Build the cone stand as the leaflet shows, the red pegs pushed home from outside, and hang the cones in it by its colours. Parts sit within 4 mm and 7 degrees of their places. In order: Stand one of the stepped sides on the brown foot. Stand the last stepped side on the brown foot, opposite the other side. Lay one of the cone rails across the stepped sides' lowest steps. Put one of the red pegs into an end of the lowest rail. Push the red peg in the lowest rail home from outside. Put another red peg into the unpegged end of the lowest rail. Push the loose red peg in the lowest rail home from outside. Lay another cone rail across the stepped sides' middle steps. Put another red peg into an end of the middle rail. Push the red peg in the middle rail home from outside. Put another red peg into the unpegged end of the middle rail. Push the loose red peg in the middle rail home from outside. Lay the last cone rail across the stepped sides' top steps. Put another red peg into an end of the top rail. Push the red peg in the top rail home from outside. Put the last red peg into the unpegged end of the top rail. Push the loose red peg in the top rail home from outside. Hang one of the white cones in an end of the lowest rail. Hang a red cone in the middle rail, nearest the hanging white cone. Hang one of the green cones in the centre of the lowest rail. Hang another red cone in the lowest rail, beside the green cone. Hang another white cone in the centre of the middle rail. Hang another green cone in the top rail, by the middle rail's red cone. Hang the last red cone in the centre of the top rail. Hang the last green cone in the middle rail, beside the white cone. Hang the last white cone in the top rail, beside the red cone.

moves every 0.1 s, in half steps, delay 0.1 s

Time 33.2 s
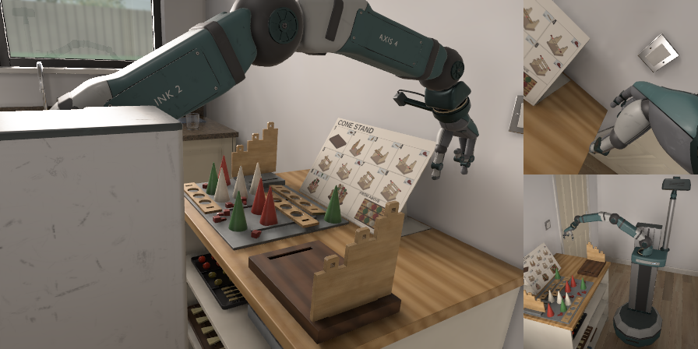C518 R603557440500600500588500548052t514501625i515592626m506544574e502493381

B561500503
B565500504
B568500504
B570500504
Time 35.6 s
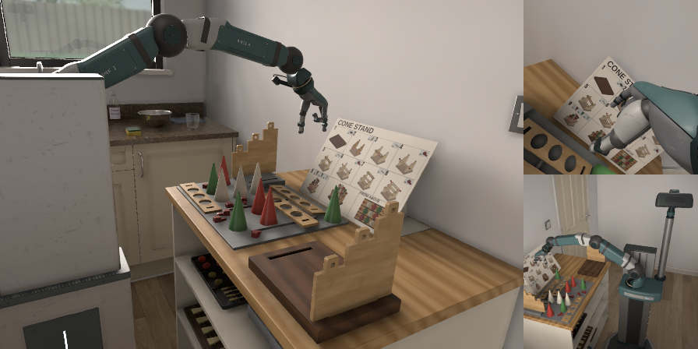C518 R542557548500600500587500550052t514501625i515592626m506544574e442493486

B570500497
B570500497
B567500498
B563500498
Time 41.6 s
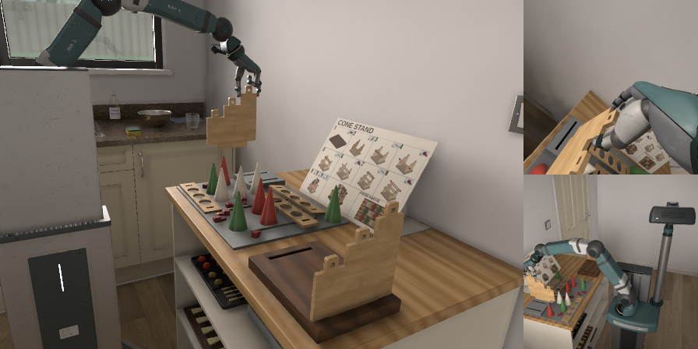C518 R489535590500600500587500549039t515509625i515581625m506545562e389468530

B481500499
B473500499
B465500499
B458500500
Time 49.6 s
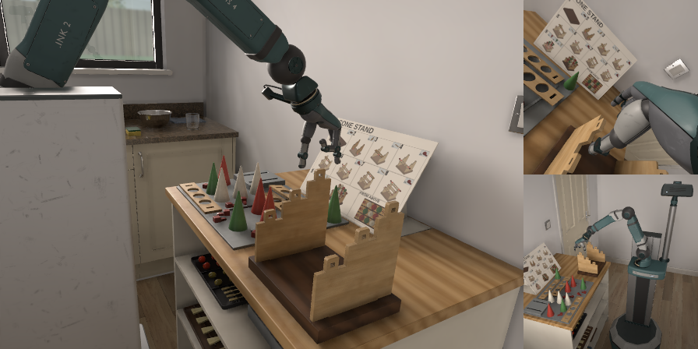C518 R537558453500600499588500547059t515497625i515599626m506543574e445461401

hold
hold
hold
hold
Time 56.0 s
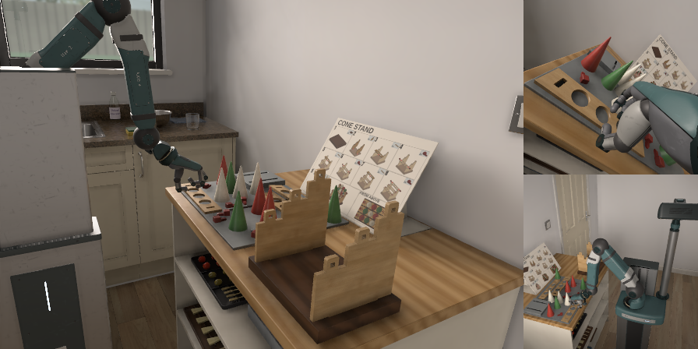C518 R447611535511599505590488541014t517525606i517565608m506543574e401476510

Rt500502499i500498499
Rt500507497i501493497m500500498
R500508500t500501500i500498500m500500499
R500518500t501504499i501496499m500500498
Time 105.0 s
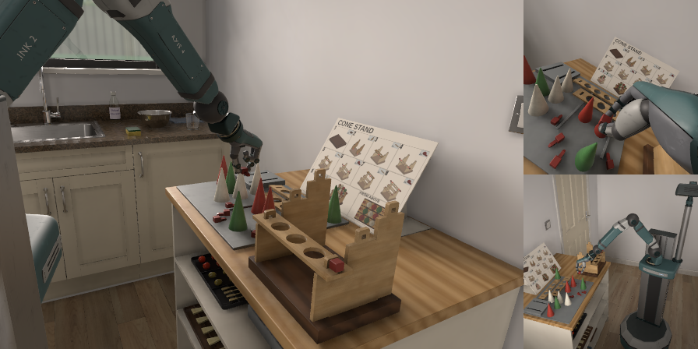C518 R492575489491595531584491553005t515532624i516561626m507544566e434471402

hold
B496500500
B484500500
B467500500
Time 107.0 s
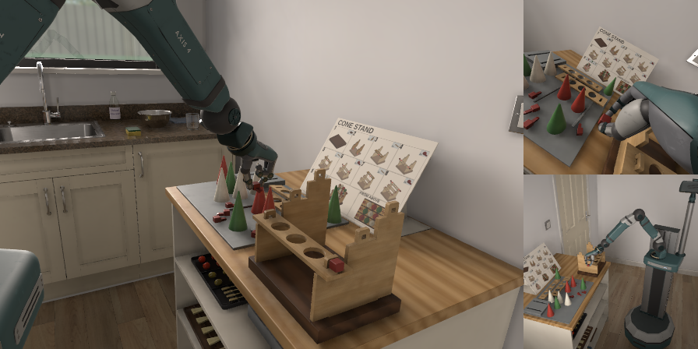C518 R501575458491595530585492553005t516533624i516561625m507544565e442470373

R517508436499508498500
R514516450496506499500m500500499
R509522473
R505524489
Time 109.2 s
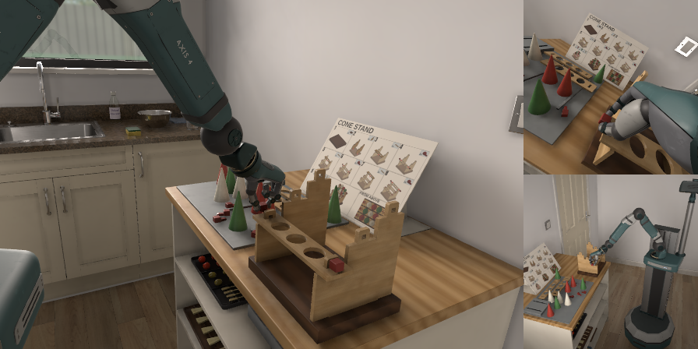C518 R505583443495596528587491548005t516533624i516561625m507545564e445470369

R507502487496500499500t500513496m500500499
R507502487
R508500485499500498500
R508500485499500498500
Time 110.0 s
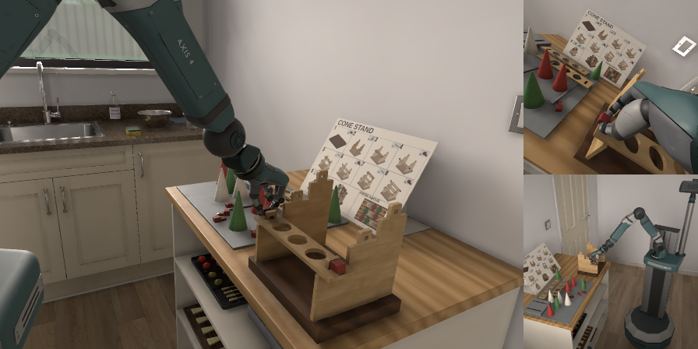C518 R507583439496597525587491549005t515533624i516561625m507545563e445469368

R495500511
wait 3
Rt500506498i501494498
Rt500501500i500499500
Rt500498500i500502500
R498500500t500498500i500502500
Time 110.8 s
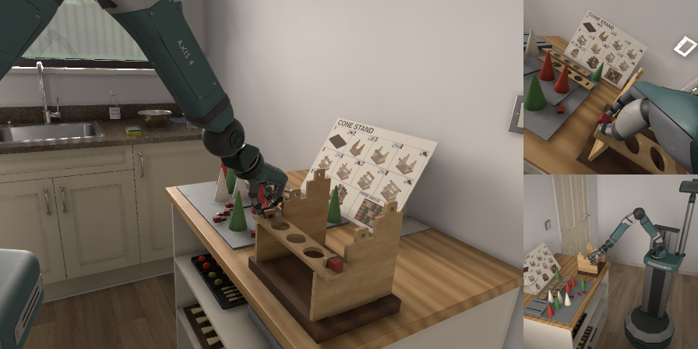C518 R507583441496596526587491549006t515532624i515561626m507545563e445470369

hold
hold
R500492500
R500478500t500499500
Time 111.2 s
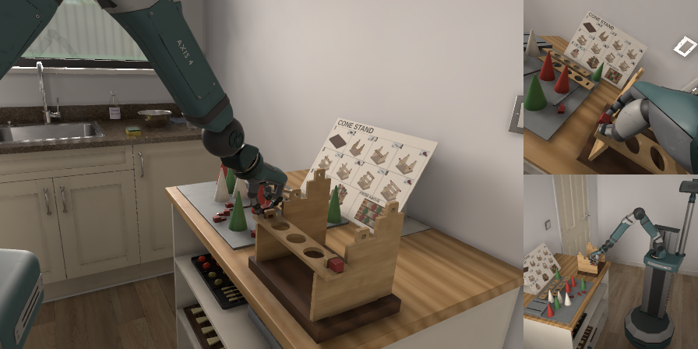C518 R506583441496596526587491549008t515531624i515563625m507545563e445470369

R500468502493492496500t500488500i500511500m500500502
R499470504482480491500t500486500i500514500m500499507
R499480506471464485500m500500507
R499490506465450475500m500500506
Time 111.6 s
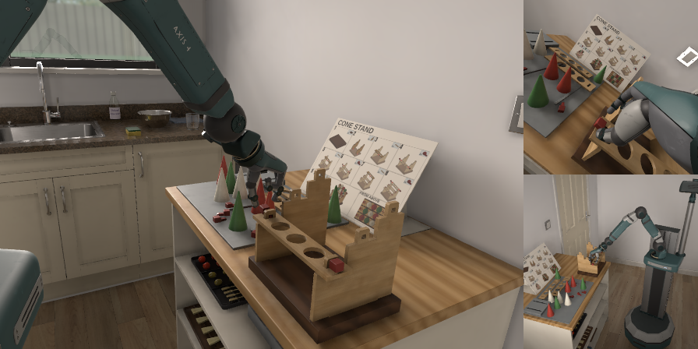C518 R506578441497598517581492558025t515519624i515574626m507544567e443468367

R495496505462440468500i500502500m500500505
R493498504464436462500
R491500502469436459500m500500503
R490502500472436454500
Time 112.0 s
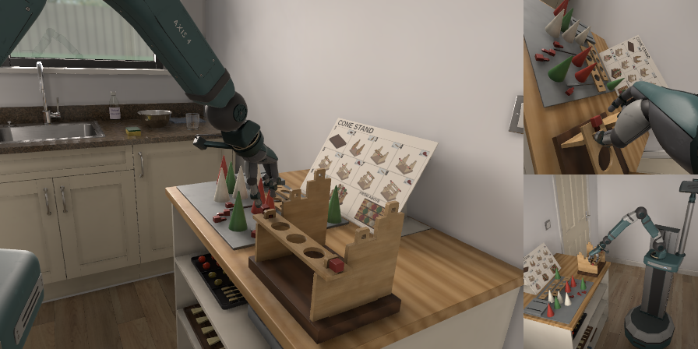C518 R506577441520598495547495588029t515516624i515578625m507544573e442467367

R490504498478438447500
R490504498483442442500
R491506496488448439500
R491508494493454435500
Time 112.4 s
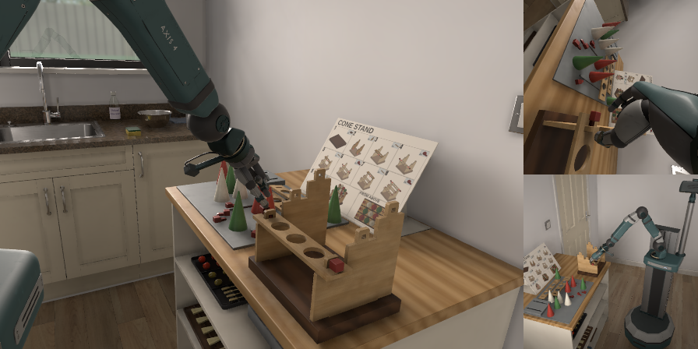C518 R506577441558581498504500600029t515516624i515578625m507544574e440467367

R492508492498462434500
R494508492501470435500
R497508495503478445500
R499506498503488462500
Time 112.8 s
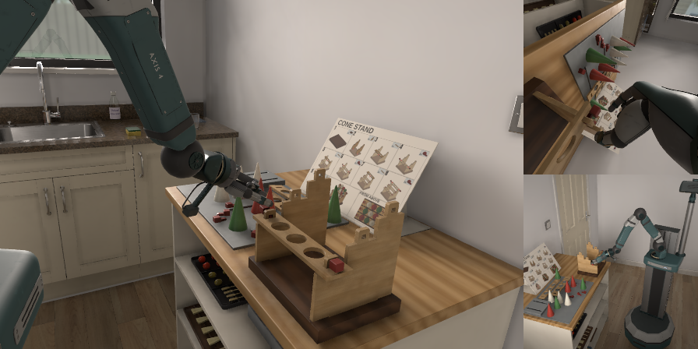C518 R505577440587547516479506598029t515516624i515578625m507544574e441469371

R500502498501494480500
R500500498500498492500
hold
R500500500
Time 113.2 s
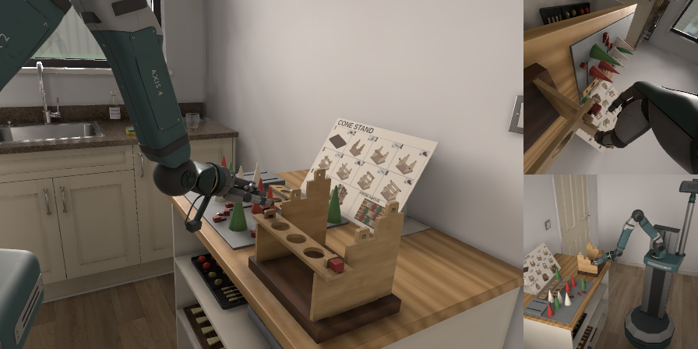C518 R506577440592534520476508597029t515516624i515578625m507544574e444472374

hold
R500504500502500500500i500499500
R500512500504502501500
R502520500506502501500
R502524500
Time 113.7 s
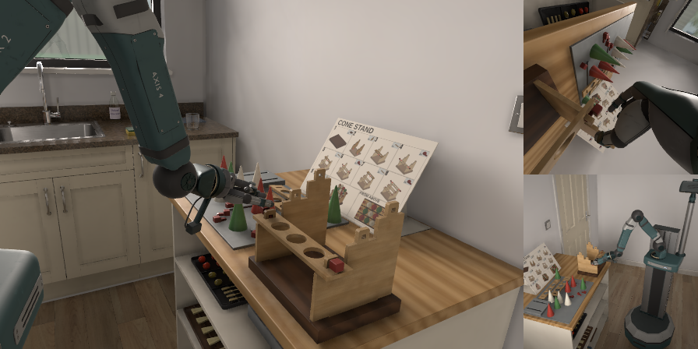C518 R506578440592534520476507597029t515516624i515577625m507544574e444473375

R500526500502500500500
R500522500502500500500
R500516500
hold
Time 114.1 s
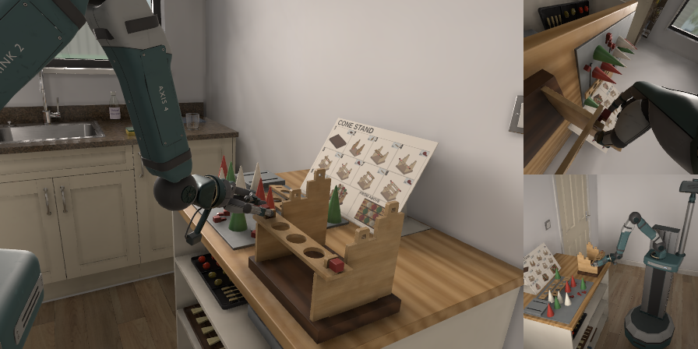C518 R506583440592534520477505597029t515516624i515577625m507544574e447477379

Rt500502500i500498500
R500498498498500500500t501511499i501489499m500500498
R501500496t501505500i500495500m499500500
R501500496498500500500t500499500i499500500
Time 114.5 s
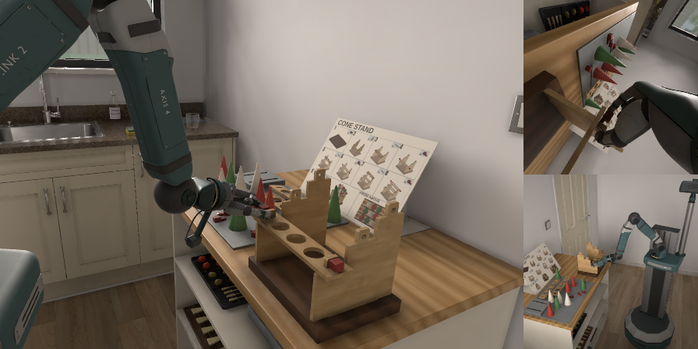C518 R506584440592534520477505597024t515519624i516573625m507544574e448477379

R501500496498500500500t500505500i500494499m500499500
R501500496496500499500t501515497i502484496m500500497
R501502496t502525494i503475493m500500497
Rt502526493i503474492m500500497
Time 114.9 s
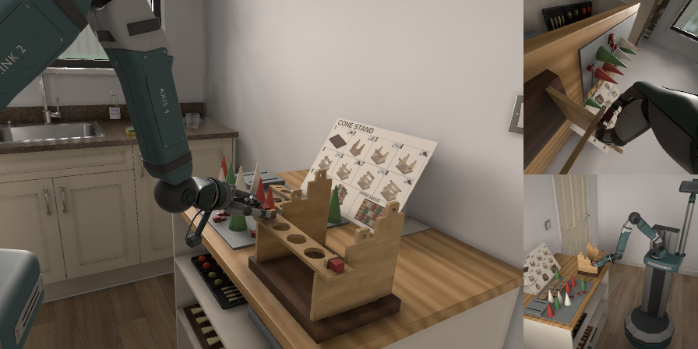C518 R506584439592534519477506597022t515520624i515572625m506544574e447477379

Rt502522494i503478494m500500497
R500500498t502525492i504476492m500500497
Rm500500497
Rt503525492i503475491m500500497
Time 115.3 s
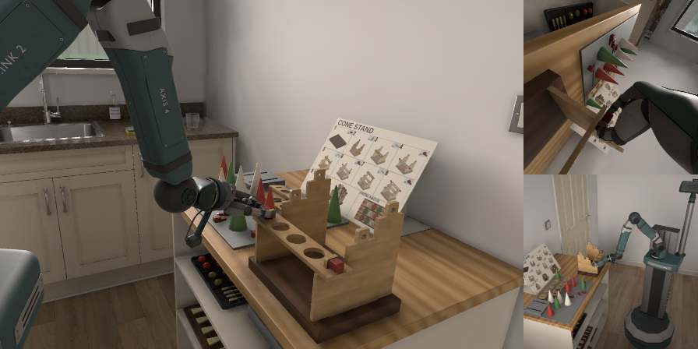C518 R506584439592534519477507597014t515526624i516567625m506544569e448477379

Rm500500497
hold
Rm500500497
hold
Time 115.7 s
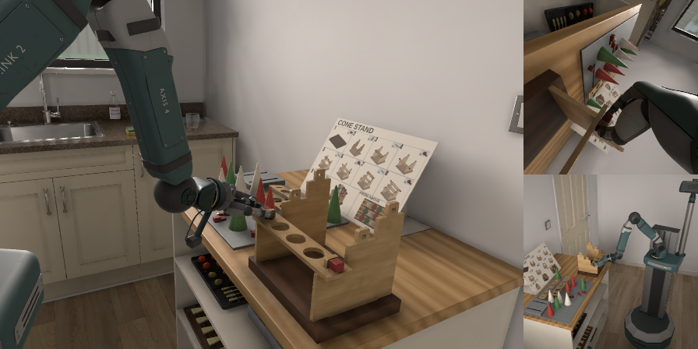C518 R506584439592534519477507597013t514526624i515566625m506544565e448477379

hold
Rt502513497i502488497m500501500
Rt499500500i500499500m500500501
Rt500498500i500502500
Rt500497500i500503500
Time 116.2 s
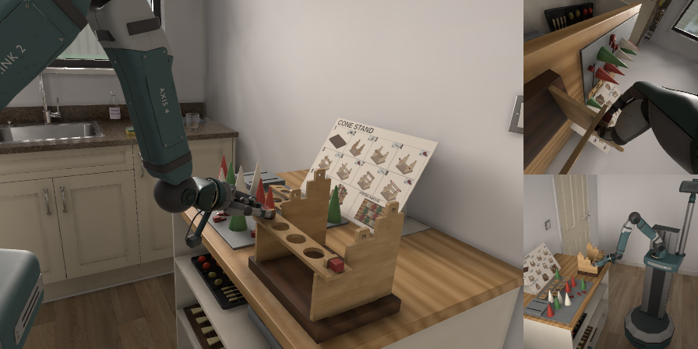C518 R506584439592534519477507597016t514525624i515567625m506544564e448477379

hold
hold
R500492500i500501500m500500503
R500478500t501499500i500501500m500500506
R498468500i500502500m500500506
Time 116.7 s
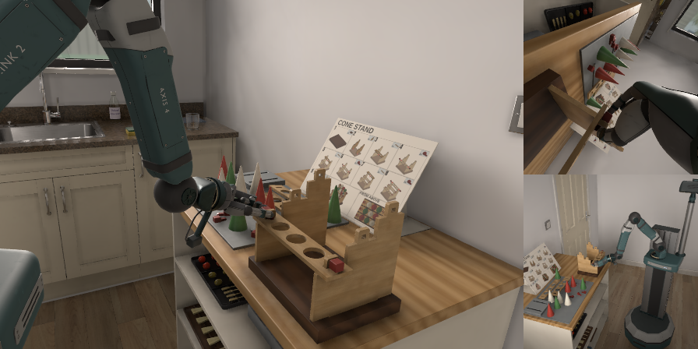C518 R506584439592534519477507597019t514523624i515570625m506544565e447476378

R498464500m500500506
R500472500m500500504
R502486500
Rm500500502
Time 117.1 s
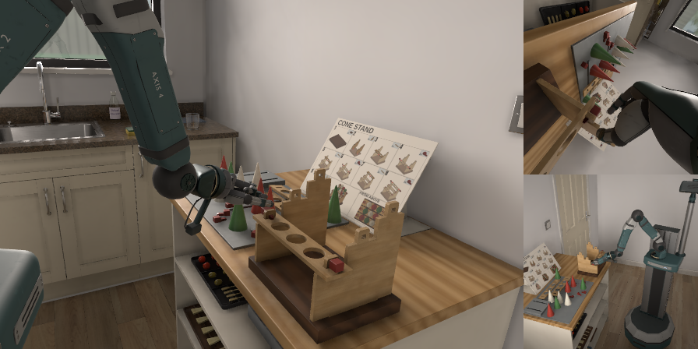C518 R506577439592534519477507597020t515522624i515572625m506543572e444472374

Rt500499501
hold
Rt500499501i500502501m500500501
Rt500492501i501510502m499499510
Rt500481502i502518502m498512533
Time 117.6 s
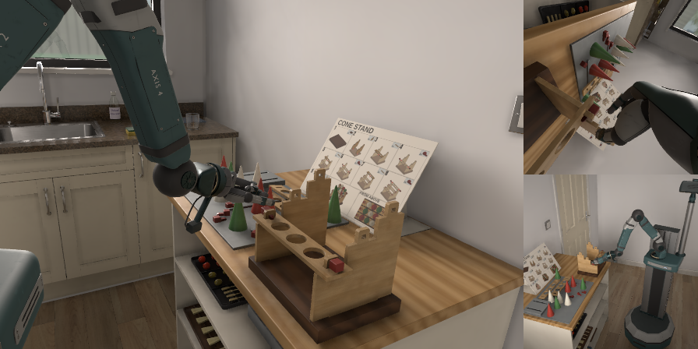C518 R506577439592534519477507597023t515521625i515574626m506543575e444472374

Rt501474500i504526499m497542547
Rt501475497m499555538
Ri504514497m500544516
Rm501524501
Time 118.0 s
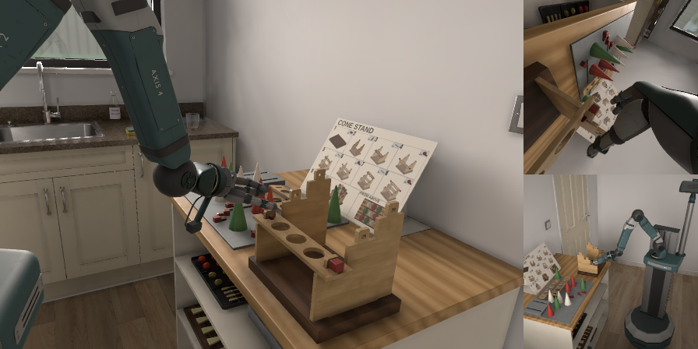C518 R506577439592534519477507597087t516492624i519601626m504588626e444472374

Rm500513499
hold
hold
hold
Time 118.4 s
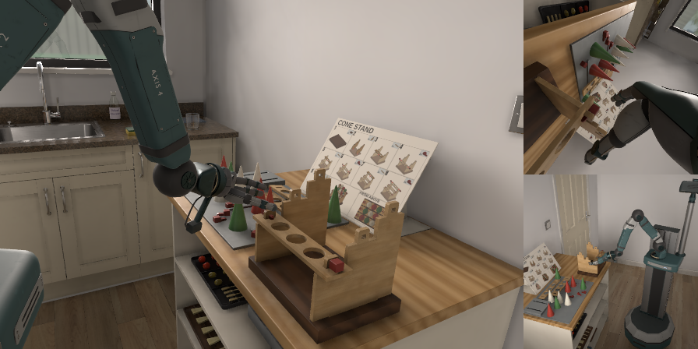C518 R506577439592534519477507597096t516488623i521606624m504606625e444472374

B502500500
B509500500
B518500501
B529500501
B538500501
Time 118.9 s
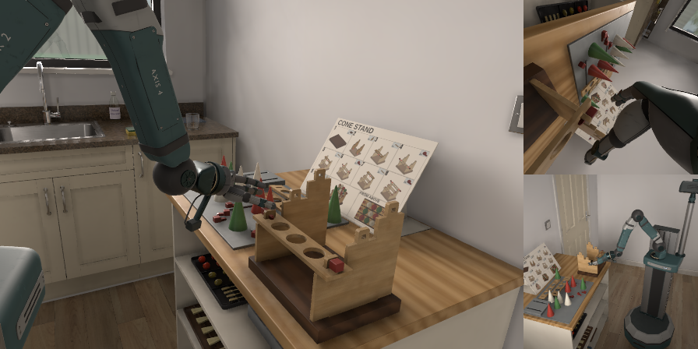C518 R505577442592534519477507597096t516488623i521606624m504606625e443472377

R500500502 B546500501
B553500502
B559500502
B564500503
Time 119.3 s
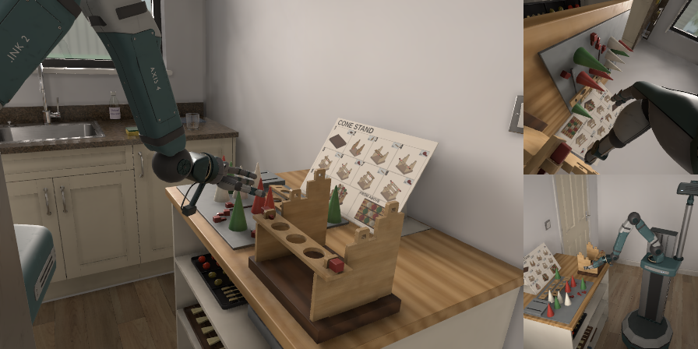C518 R499577460592534520477507597096t516488623i521606624m504606625e437472395

B568500503
B570500503
B571500502
B571500503
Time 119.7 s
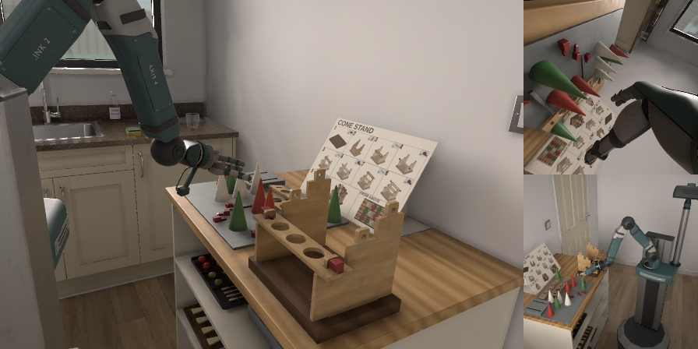C518 R490577488592534520476507597096t516488623i521606624m504606625e428472422

B568500503
B565500502
B560500502
B554500502
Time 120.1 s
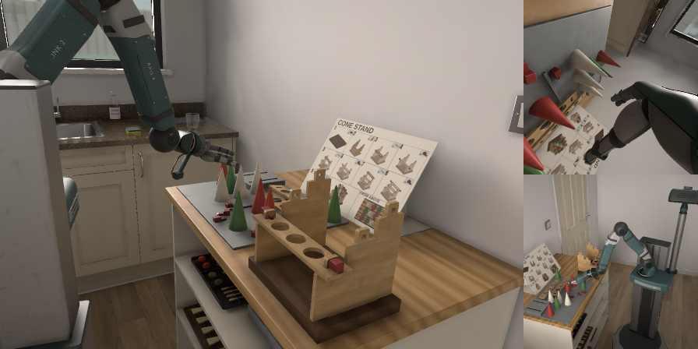C518 R480577516592534521475507597096t516488623i521606624m504606625e419472450

B547500502
B539500501
B530500501
B520500501
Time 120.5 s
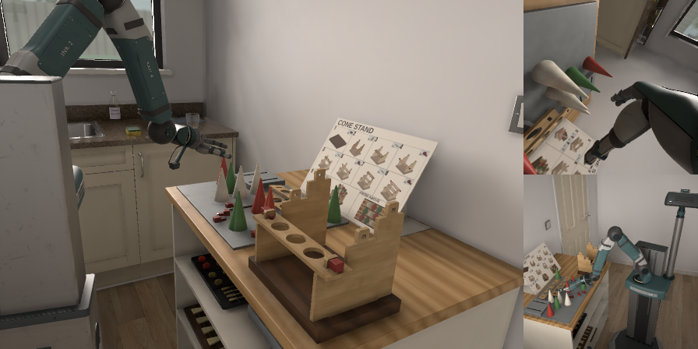C518 R473577536592534521475507597096t516488623i521606624m504606625e412472470

B510500501
hold
hold
hold
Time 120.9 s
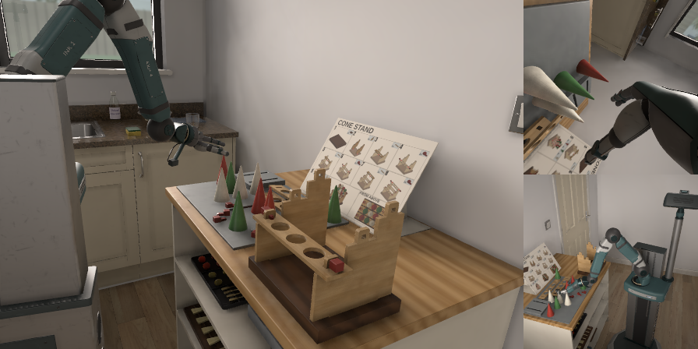C518 R471577542591534521475507596096t516488623i521606624m504606625e410472475

hold
hold
hold
R511502498501504506500t499512502i500494502m500493500
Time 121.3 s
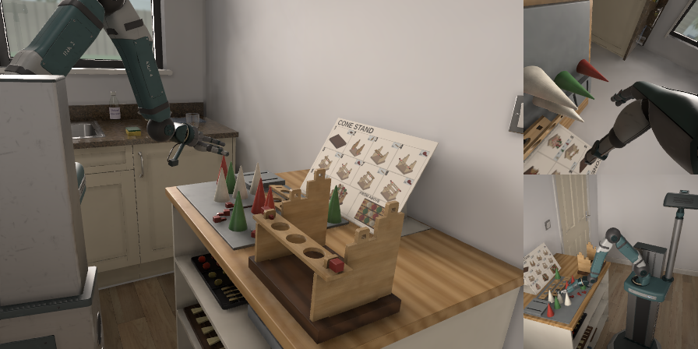C518 R471577541591534521475507596096t516488623i521606624m504606625e411472475

R527506500501508513500t499517501i500488501m500488500
R549512500501516523500i500488501m500488500
R570518499503522532500t500510500i500491499m500488500
R587522498505528538500t500506500i500491500m500489500
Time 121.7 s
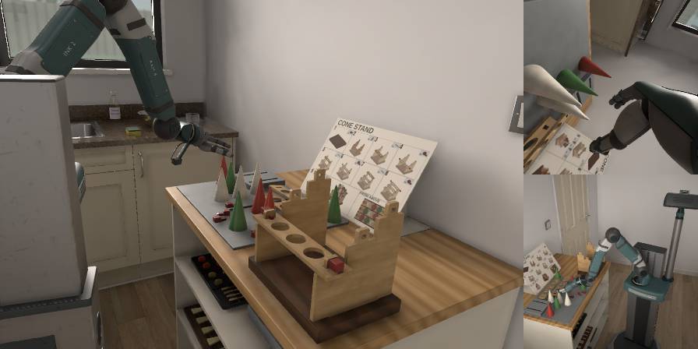C518 R477578541589542516480505598077t515503624i521594626m504595625e412472474

R593524498507532541500t500507500i500499500m500499500
R594524494510536544500t501516499i500494500m500498499
R591524491512538542500t500502500i500499500m500499500
R588526484517542541500t501509500i500492500m500493500
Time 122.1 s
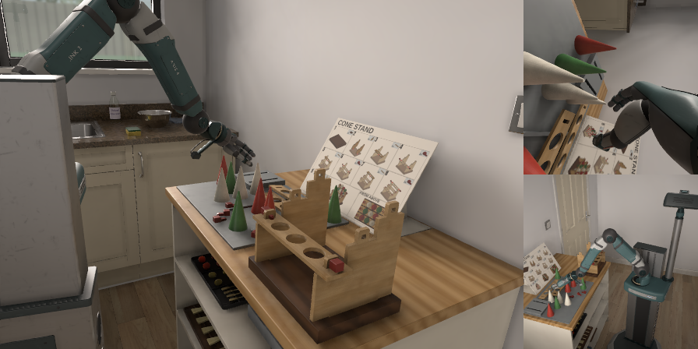C518 R495585540575567500503497600060t515513624i521588626m504588625e420477474

R585530479521546542500t500493500i500498500m500497500
R579532470527550540500
R573534464530552536500
R568536457535554533500
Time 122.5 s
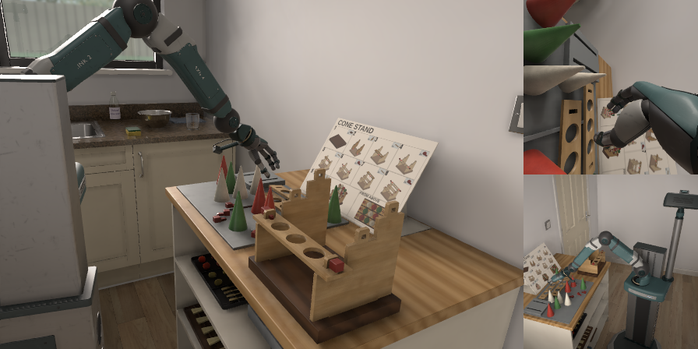C518 R512592535549587491537489592055t515513624i521583626m504584625e430484474

R563536452538556530500
R555536450539554524500
R549534452537548519500
R536526463528536511500
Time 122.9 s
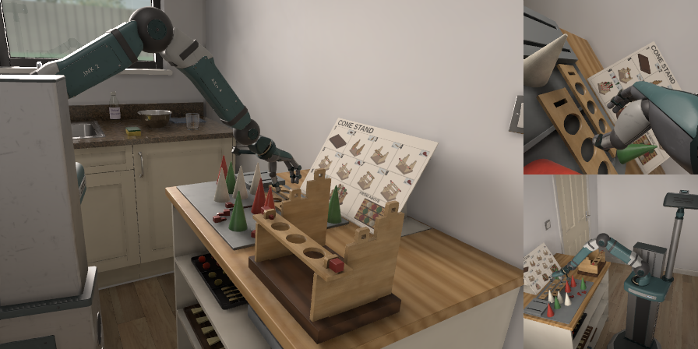C518 R525600526526597501573480565059t515510624i521583626m504584625e439492471

R523516475519522505500
R510506486510510500500
hold
R500500500500500500500
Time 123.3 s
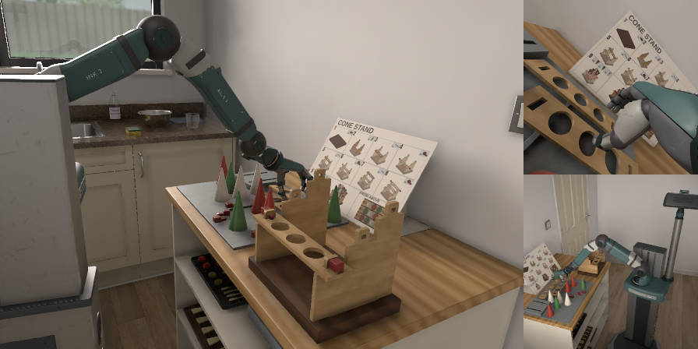C518 R530604521521597512585476547059t515510624i521583626m504584625e443496469

hold
hold
R500508500
R498518500
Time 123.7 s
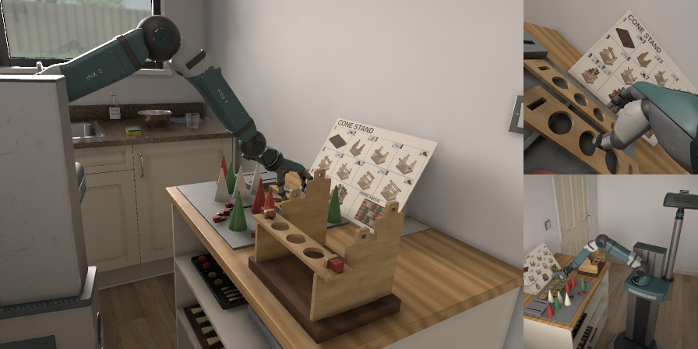C518 R530604521521597512585476547059t515510624i521583626m504584625e443496469

R500528500
R500530500
R497524497
R493516496
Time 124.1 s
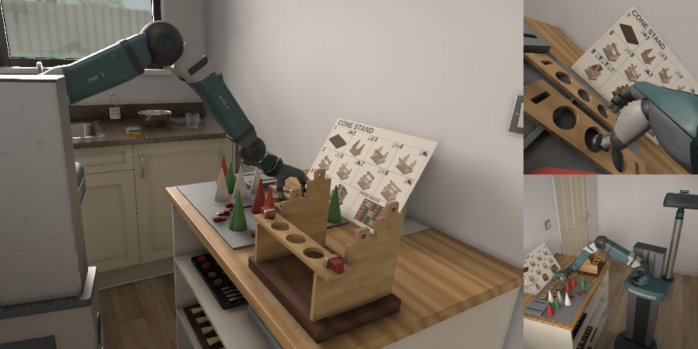C518 R530609521521597512585476547059t515510624i521583626m504584625e445499470

R489508493
R485504492
R487500493
R489500495
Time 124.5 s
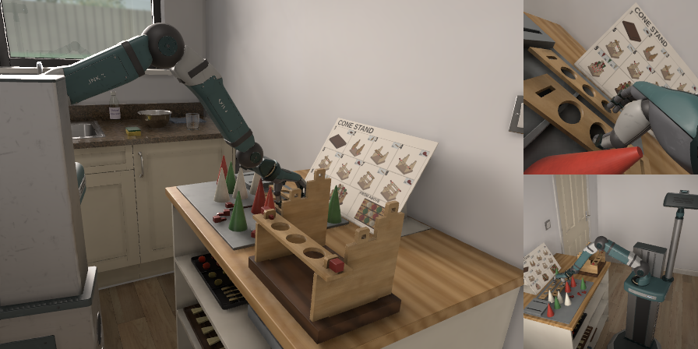C518 R528611520521597512585476547059t515510624i521583626m504584625e445499470

R493500496
R496498499
R502488500
R503476503
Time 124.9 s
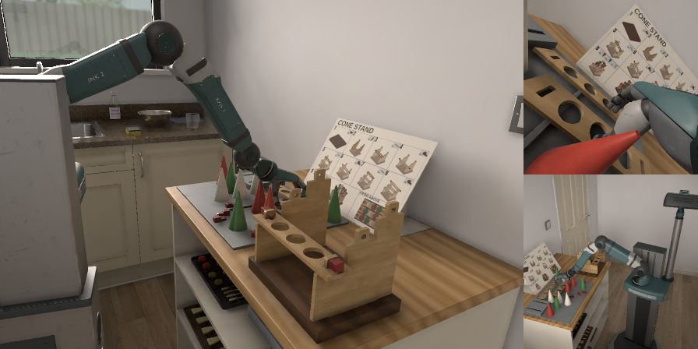C518 R526611519521597512585476547059t515510624i521583626m504584625e444498470

R502470500497500505500
R496470499493500511500
R487482493489500520500
R478492489485500527500
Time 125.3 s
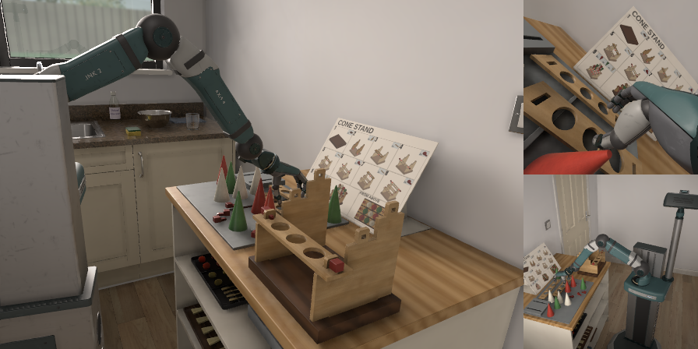C518 R526606519518598510586480547059t515510624i521583626m504584625e442494469

R480498489486500525500
R485498492489500518500
R493498496
R496498499
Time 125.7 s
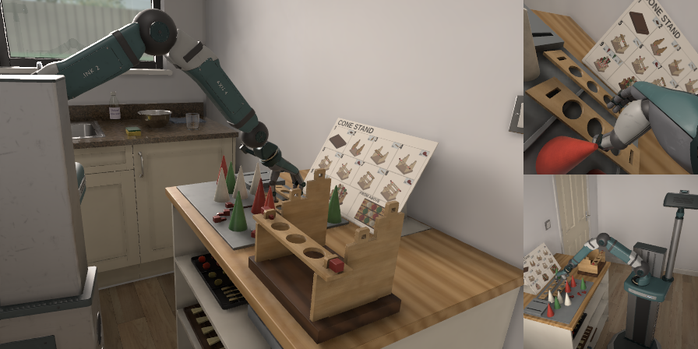C518 R522605517501600501587499548059t515510624i521583626m504584625e441492468

hold
hold
R498510500
R496520499502502500500
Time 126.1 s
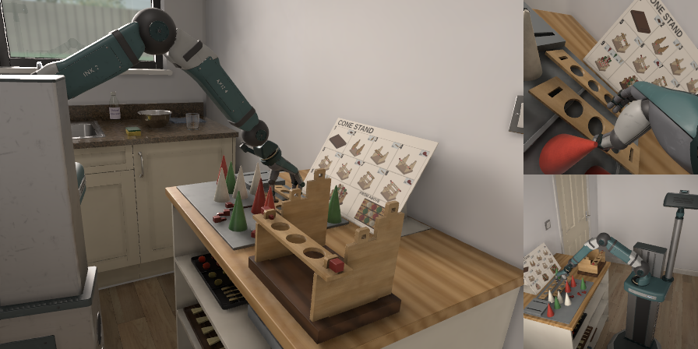C518 R521605517500600500587500548059t515510624i521583626m504584625e441492468

R496530499
R498534500
R500532500
R500526500t500506500i500495500m500495500
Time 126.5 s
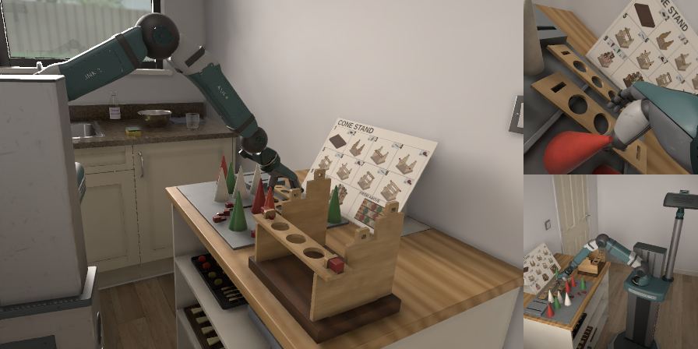C518 R520610517500600501588500548059t515510624i521583626m504584625e443495469

hold
R500504500500500500500m500495500
Ri500498500m500499500
Rt500511499i500494499m500498499
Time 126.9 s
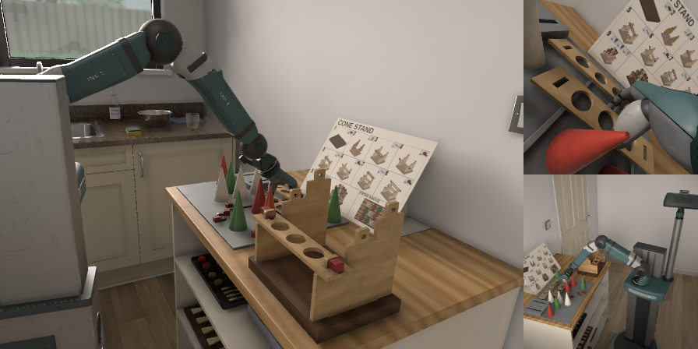C518 R520614517500600501588500548052t515513624i521580625m504581625e444497470

Rt501519498i500489499m500495499
R500498500t501521497i500487498m500494499
R500484500i500486498m500492499
R498462500t501520497
R495428495
R490398489
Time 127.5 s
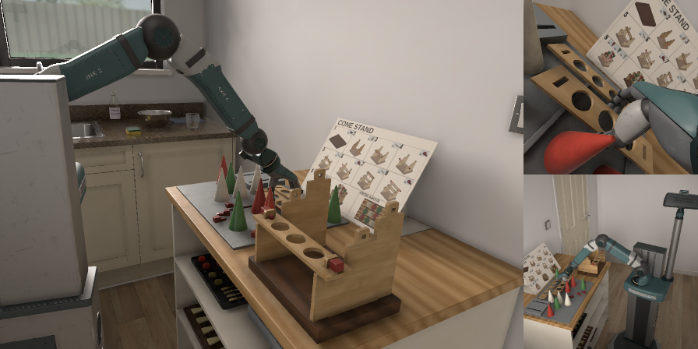C518 R520609516500600501588500548051t515514624i521580625m504580625e443495469

R484378480500502500500
R476370472500502502500
R471370466500504502500
R470370464
